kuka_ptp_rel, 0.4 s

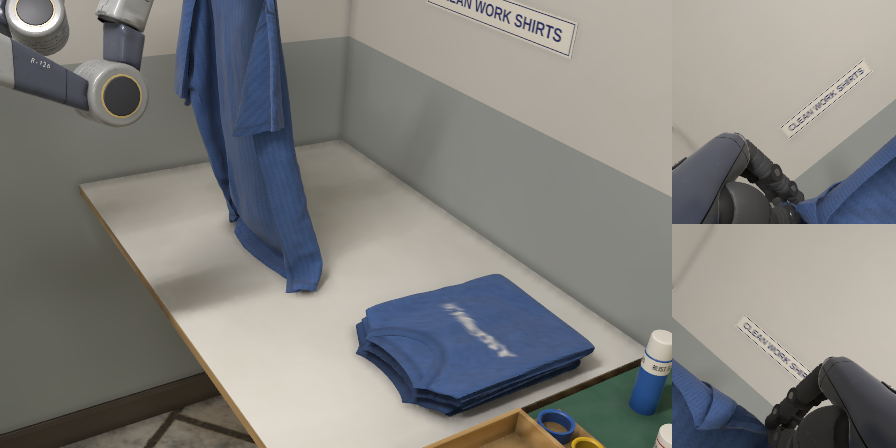R joints -4 70 -12 80 7 -84 8, 677 -76 1416, 46 8 -88, 87 16 47, 0, tips 15 40 125, 24 50 126, 6 51 125, -10 43 56, -22 42 51. L joints -29 78 41 84 -24 -82 -31, 674 158 1416, 47 -6 -88, -87 12 -47, 0, tips 14 -39 125, 25 -48 125, 6 -50 126, -10 -43 56, -22 -42 51. Torso joints 785. Base. Camera 15 -1300 1692, 50 73 -47, 84 -54 7

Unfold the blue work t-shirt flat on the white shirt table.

R: PTP_REL {A1 -0.01, A2 -0.61, A3 -0.01, A4 0.47, A5 -0.13, A6 0.13, A7 0.02}
L: PTP_REL {A1 -0.07, A2 -0.60, A3 0.04, A4 0.49, A5 0.34, A6 0.03, A7 -0.05}
SET_torso({t1 36.8})
